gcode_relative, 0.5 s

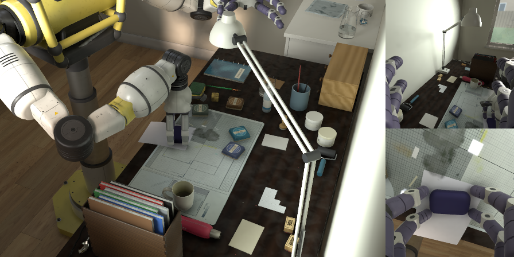R 531 56 769, -1 -1 -100, 61 -79 0, 88, tips 30 -57 234, 29 57 234, -29 57 234, -29 -56 234. L 663 349 1210, 61 -79 -7, -79 -61 3, 202, tips 29 117 235, 29 -117 234, -29 -117 234, -29 117 234. Camera 1443 -1002 1953, -48 60 -64, 79 61 -1

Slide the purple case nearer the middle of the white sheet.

T1 G91 G1 X-0.8 Y2.7 Z2.0 A0.0 B0.0 C0.0 S85.4
T1 M100 (thumb) 0.0 1.2 0.0
